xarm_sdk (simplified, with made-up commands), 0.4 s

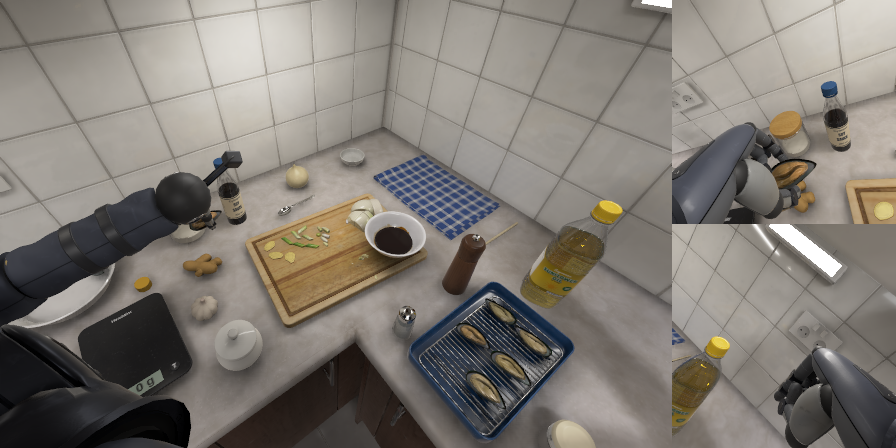R 585 -328 317, 40 -8 -91, 89 -20 40, 0, tips 21 44 80, 17 48 125, 6 44 74, -10 40 66, -22 39 60. L 432 488 178, 27 6 -96, -22 -97 -13, 19, tips 16 -23 124, 15 -69 125, 6 -44 65, -10 -42 58, -22 -42 52. Base. Head 25 46. Camera 123 34 649, 63 29 -72, 42 -91 0
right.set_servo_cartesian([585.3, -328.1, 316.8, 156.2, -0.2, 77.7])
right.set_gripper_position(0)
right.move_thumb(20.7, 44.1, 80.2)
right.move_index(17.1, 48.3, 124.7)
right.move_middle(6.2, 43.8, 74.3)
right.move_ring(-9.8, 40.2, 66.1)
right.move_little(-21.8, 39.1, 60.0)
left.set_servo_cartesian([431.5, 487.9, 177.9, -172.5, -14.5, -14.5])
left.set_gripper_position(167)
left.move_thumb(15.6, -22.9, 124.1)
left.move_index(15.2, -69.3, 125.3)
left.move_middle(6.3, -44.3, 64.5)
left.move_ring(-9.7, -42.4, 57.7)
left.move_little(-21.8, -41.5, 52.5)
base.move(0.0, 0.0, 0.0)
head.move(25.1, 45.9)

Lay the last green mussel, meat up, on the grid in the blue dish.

right.set_servo_cartesian([585.5, -328.1, 316.8, 156.2, -0.3, 77.8])
right.move_thumb(20.6, 44.2, 80.2)
right.move_index(16.9, 47.6, 124.8)
right.move_middle(6.0, 43.6, 74.8)
right.move_ring(-9.5, 40.1, 66.3)
right.move_little(-22.0, 38.7, 60.1)
left.set_servo_cartesian([481.7, 391.6, 185.7, -172.4, -12.9, -31.9])
left.set_gripper_position(34)
left.move_thumb(16.0, -29.0, 123.0)
left.move_index(16.0, -63.9, 124.2)
left.move_middle(6.3, -44.3, 64.9)
left.move_ring(-9.8, -42.5, 57.6)
left.move_little(-21.4, -41.0, 52.7)
base.move(-0.1, 0.0, 0.0)
head.move(25.0, 45.9)
